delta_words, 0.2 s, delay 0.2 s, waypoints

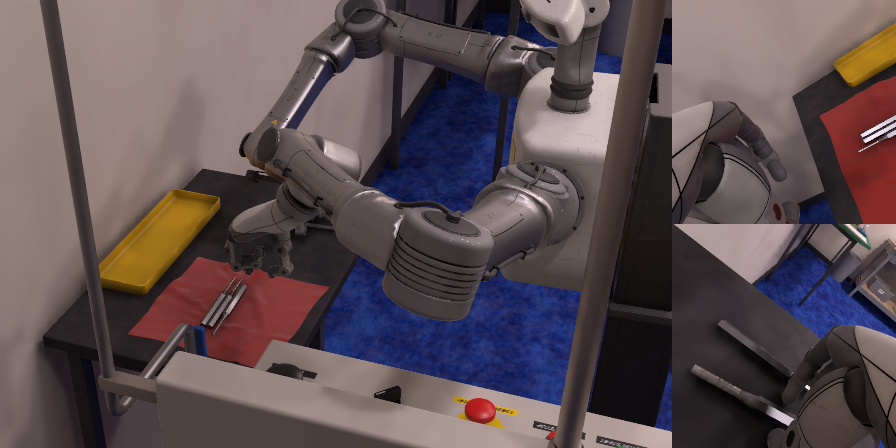R -54 1062 1657, 1 100 0, 32 0 95, 14, tips 16 29 122, 18 72 124, 7 47 80, -11 43 72. L -111 853 1196, 0 100 0, 98 0 -19, 10, tips 17 -32 122, 18 -70 124, 7 -47 80, -11 -43 71. Base. Camera 1067, 0 54 84, 100 -1 0

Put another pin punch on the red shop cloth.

R right 0 tipaway 0 close 6t501505500i500495500m501500500r500500500 L right 0 open 1t500500500i500500500m500500499r500500499 B500500500
